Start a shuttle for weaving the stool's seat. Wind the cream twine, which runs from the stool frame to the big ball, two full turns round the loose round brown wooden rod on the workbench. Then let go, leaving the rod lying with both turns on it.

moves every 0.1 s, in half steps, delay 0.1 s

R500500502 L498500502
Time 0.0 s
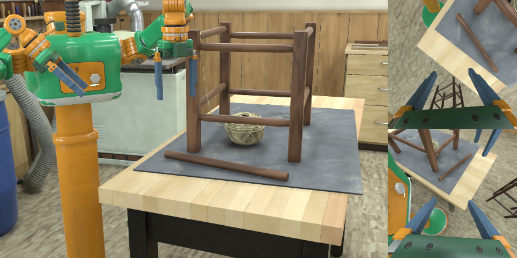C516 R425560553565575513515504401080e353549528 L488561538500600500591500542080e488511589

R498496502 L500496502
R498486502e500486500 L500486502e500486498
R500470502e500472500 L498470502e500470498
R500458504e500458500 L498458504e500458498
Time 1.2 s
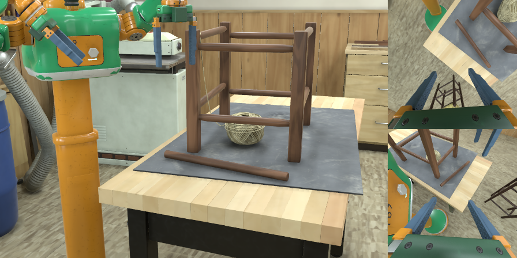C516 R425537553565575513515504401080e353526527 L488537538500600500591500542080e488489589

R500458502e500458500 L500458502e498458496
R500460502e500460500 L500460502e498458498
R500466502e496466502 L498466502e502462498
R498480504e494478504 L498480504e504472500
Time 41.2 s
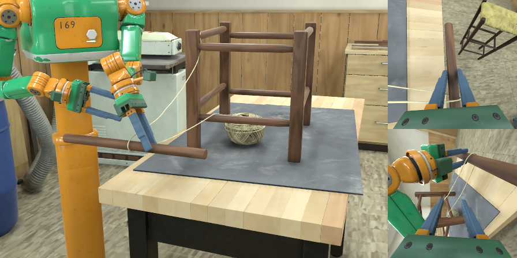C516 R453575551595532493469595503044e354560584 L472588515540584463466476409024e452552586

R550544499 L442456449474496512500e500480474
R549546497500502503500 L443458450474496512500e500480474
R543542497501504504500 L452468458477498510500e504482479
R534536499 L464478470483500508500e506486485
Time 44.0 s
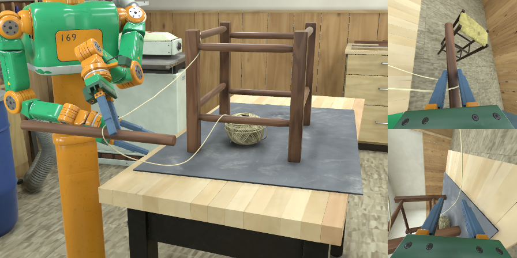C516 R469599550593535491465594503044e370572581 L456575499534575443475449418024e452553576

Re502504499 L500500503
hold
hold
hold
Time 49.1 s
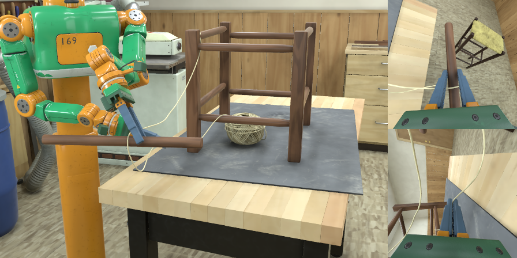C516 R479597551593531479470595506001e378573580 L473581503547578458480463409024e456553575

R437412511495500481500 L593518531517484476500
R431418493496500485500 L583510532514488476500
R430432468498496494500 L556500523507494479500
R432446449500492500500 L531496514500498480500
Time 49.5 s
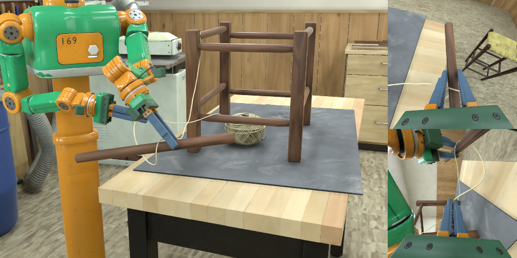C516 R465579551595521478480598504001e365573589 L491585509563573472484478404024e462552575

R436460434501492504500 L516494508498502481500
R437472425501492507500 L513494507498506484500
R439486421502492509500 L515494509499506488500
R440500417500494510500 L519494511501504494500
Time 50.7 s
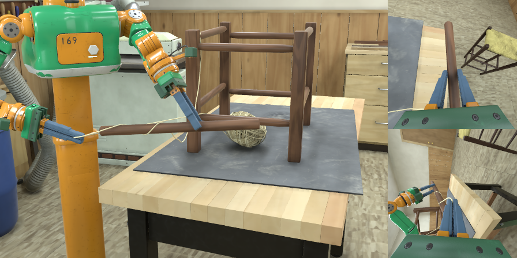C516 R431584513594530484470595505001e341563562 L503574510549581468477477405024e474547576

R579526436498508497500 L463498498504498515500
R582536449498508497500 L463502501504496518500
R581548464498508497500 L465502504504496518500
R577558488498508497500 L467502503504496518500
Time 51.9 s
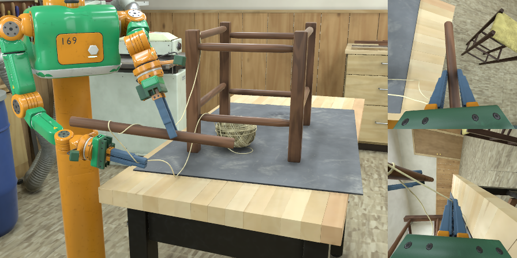C516 R469603529594517471483598504001e377573575 L488579508537590476490478403024e466543570

R515442585500494497500e475502542 L504522505496498475500
R509422567500490497500e484498541 L502518506496500475500
R503426543e503494546 L501510504498500481500
R500446523500496500500e511492534 L501502504499500488500
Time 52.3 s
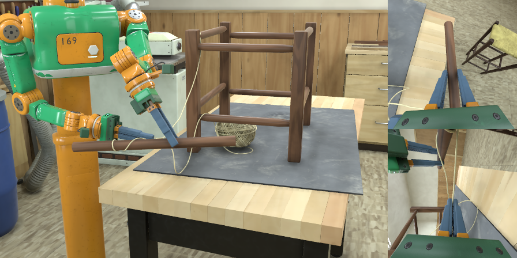C516 R471591545595517474484599504001e373573587 L489584508553581474487477403024e464548573

R500472510500496500500e507496512
Re503500498
hold
hold
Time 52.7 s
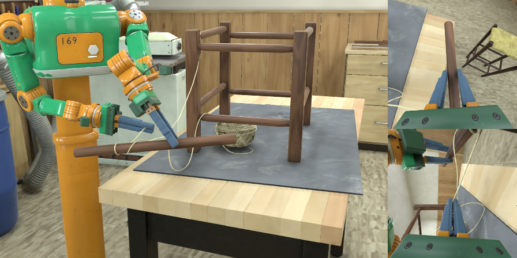C516 R472587546595517476483598504001e375572593 L489584508555579474487478403024e463549573

hold
hold
R497498502 L498498504
hold
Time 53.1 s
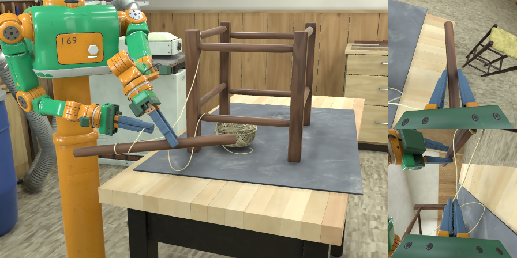C516 R471586546596517476483599504001e375572592 L489584508555579474487478403024e463549573

hold
hold
hold
hold
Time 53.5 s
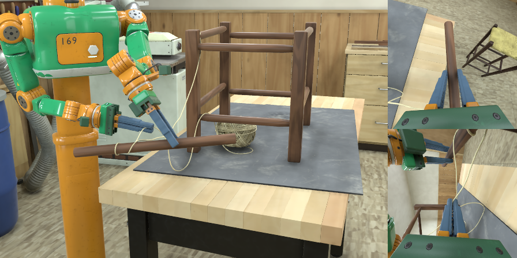C516 R471586546596517476483599504001e374572593 L489584509555579474487478403024e463549573

hold
hold
hold
hold
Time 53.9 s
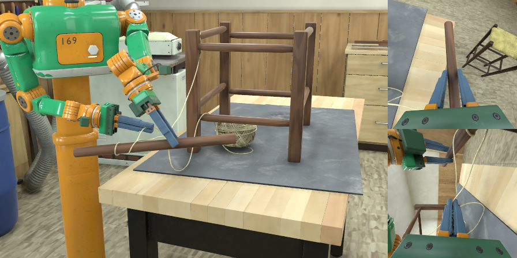C516 R471586546596517476483599504001e374572592 L489584509555579474487478403024e463549573

hold
hold
hold
hold
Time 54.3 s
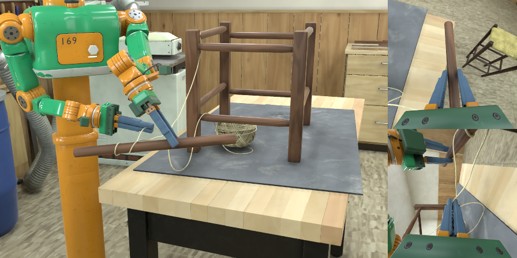C516 R471586546596517476483599504001e374572593 L489584509555579474487478403024e463549573

hold
hold
hold
hold
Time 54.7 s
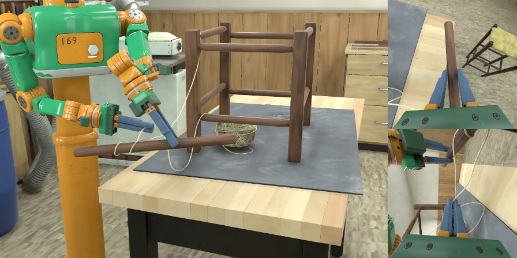C516 R471586546596517476483599504001e374572593 L489584509555579474487478403024e463549573

hold
hold
hold
hold
hold
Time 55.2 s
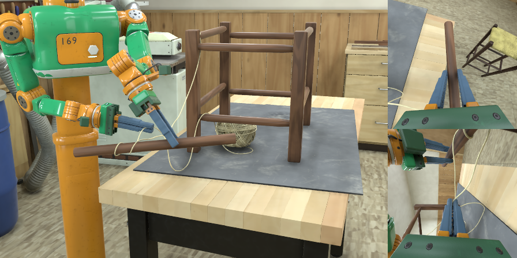C516 R471586546596517476483599504001e374572593 L489584509555579474487478403024e463549573

hold
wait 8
R499500506 L499500506
R504504525499494498500 L502510516505500496500
R511508547500488497500 L507520528508498494500
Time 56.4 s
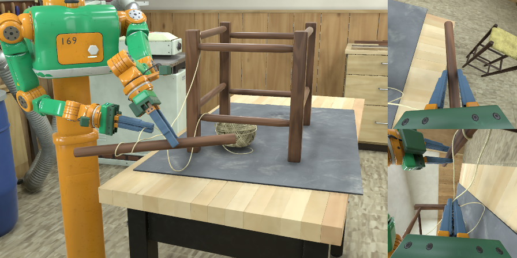C516 R471586547596517476483599504001e374572593 L490584509555579474487478403024e464549574

R515508565500482497500 L510526535512496493500
R515508572499478496500 L511528540514494492500
R511506573499476496500 L514526540515496491500
R506504563499476496500 L513522536515498491500
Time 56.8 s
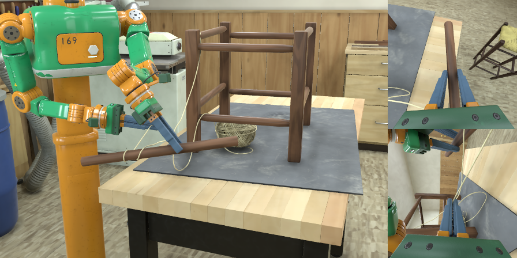C516 R474588561598514489486599502001e372572592 L492590516561577483488487402024e464552576

R499494541499478496500 L511512527514498489500
R489484516499480496500 L509502518510498487500
R475468487499486496500 L506494508505502486500
R463456463500490497500 L502488503500504487500
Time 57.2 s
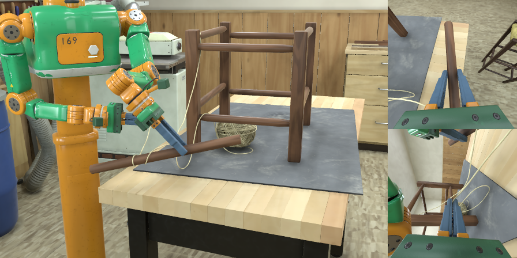C516 R474586567599511503489599499001e369573587 L495592521568573490488497401024e464554577

R455450449500494497500 L502484499497504487500
R452452441499496498500 L503484498497504487500
R448460434499498498500 L503482498499504488500
R447468425500498497500 L503478498498506491500
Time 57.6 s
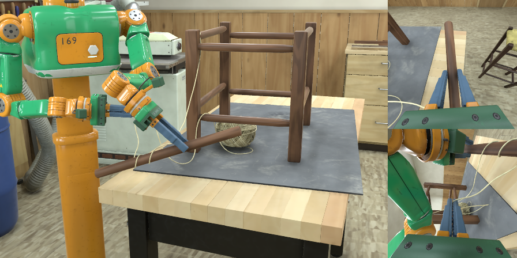C516 R464576555599511508489599499001e363573579 L496589520574566487485498401024e464555578

R448482417 L504474495499508496500
R451492408500502497500 L505474494502508499500
R453496404500506497500 L507470492501510502500
R449498405499506498500 L508468491501510504500
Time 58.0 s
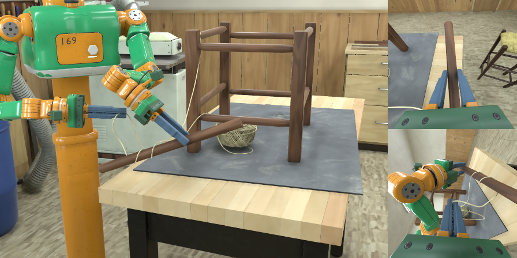C516 R453573537599509508491600500001e357571568 L497584519575564483479498402024e465554578

R439502418499508498500 L511468489501510507500
R428512437500512497500 L517470486501510512500
R423536473499518498500 L523476487504508518500
R429560507500520500500 L525484490507504522500
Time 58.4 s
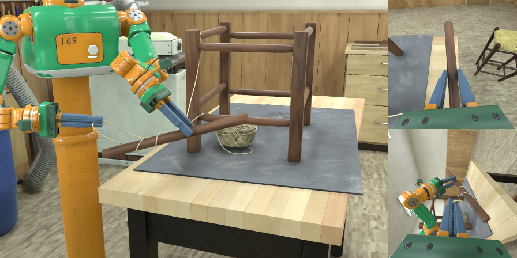C516 R440575521600507502493600500001e354568562 L500578515568570478471497404024e470551577

R446574525501526502500 L522496493507500525500
R469576522500528503500 L513508497507498525500
R513564490500524503500 L498516504506498521500
R554550458500516503500 L482518509505498516500
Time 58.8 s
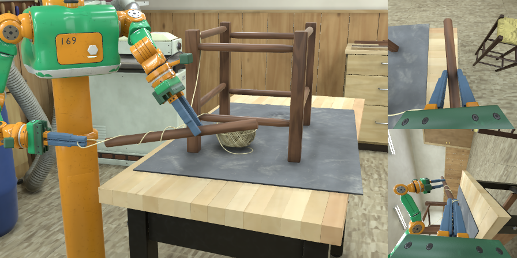C516 R430589524598508484492600501001e349570576 L503578514554582482472497404024e472545574

R577546453501510504500 L473522511504496515500
R582550469502506506500 L471524512504496515500
R579556497502506506500 L475526514504494512500
R571560526 L484528518503492510500
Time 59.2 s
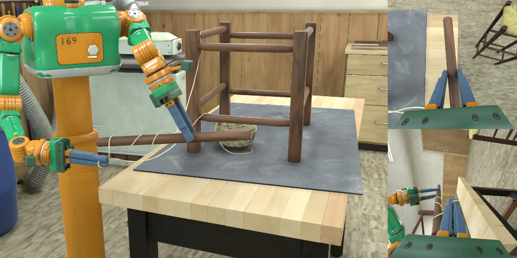C516 R447599516597508478492600502001e364573571 L498583515545588485474497403024e471545574

R555556558499500506500 L491532517502492509500
R541546585501496507500 L499534516501492504500
R531524598502490506500 L502532516500492497500
R529502599500484503500 L504528515495488491500
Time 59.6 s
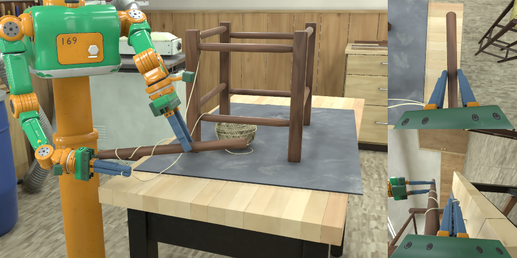C516 R459610533597511480489599502001e375573577 L497591519543590490480498402027e470548575

R524488583500482503500e497500535 L503520510495490486500
R515484559501486502500e496500524 L502512506496494488500
R507490532500492500500 L500504503
hold
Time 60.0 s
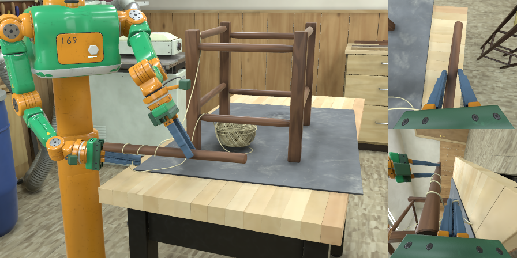C516 R462608545599512489488599501001e374573583 L498595520550586489482498402028e469551577

L498498501499496498500
R498498501500498500500 L498498501499496498500
hold
hold
